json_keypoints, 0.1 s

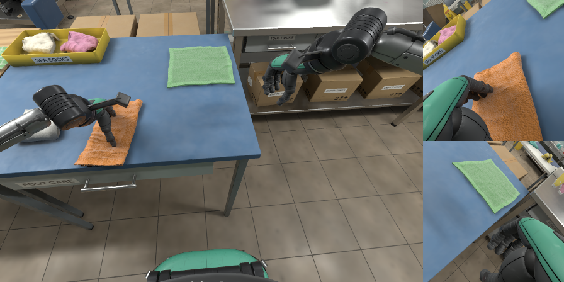R 512 -207 921, -1 0 -100, 94 35 -1, 32, tips 15 23 124, 21 70 126, 4 70 125, -12 71 122, -27 72 109. L 516 252 818, 2 0 -100, -97 -23 -2, 96, tips 15 8 123, 21 -105 124, 4 -107 125, -13 -107 121, -28 -103 103. Base. Head -5 47. Camera 140 -7 1266, 57 -5 -82, -8 -100 1
{"right": {"points": [513.0, -207.4, 1041.0, 487.4, -216.6, 921.3, 536.4, -198.3, 920.8], "thumb": [15.1, 23.0, 123.9], "index": [21.1, 70.1, 125.7], "middle": [3.9, 70.4, 125.5], "ring": [-12.1, 70.7, 122.0], "little": [-27.4, 72.3, 108.9]}, "left": {"points": [513.5, 252.3, 938.4, 459.3, 238.7, 817.4, 572.0, 265.9, 819.5], "thumb": [15.2, 7.9, 123.3], "index": [21.2, -105.0, 124.4], "middle": [3.6, -106.6, 125.3], "ring": [-12.7, -106.7, 121.4], "little": [-27.7, -103.1, 102.9]}, "base": [0.0, 0.0, 0.000], "head": [-0.080, 0.820]}

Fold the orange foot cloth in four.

{"right": {"points": [513.3, -207.1, 1041.0, 487.4, -216.5, 921.3, 536.7, -198.1, 920.7], "thumb": [15.0, 22.6, 123.9], "index": [20.8, 70.4, 125.4], "middle": [3.8, 70.6, 125.2], "ring": [-12.1, 70.9, 122.1], "little": [-27.2, 72.2, 109.1]}, "left": {"points": [498.7, 265.5, 936.1, 444.8, 250.5, 815.1, 556.8, 280.6, 817.1], "thumb": [14.3, 7.7, 123.4], "index": [21.2, -109.0, 123.4], "middle": [3.2, -106.0, 125.5], "ring": [-12.7, -106.4, 121.2], "little": [-27.6, -104.3, 102.0]}}
